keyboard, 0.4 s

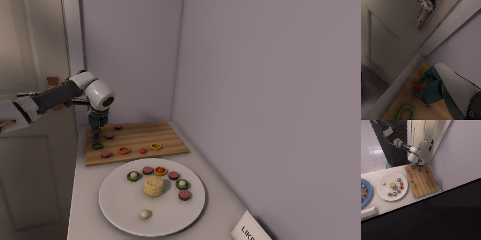R -302 398 709, 0 100 0, -49 0 87, 9, tips 15 30 124, 16 63 125, 7 44 72, -9 40 64, -21 39 58. Base. Camera 432, 4 39 92, 99 -11 0

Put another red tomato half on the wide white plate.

> d28 r39 s45 e10 x9 thumb -1 3 -1 index -1 -2 -1 middle 0 0 -4 ring 0 0 -2 little 0 1 -3
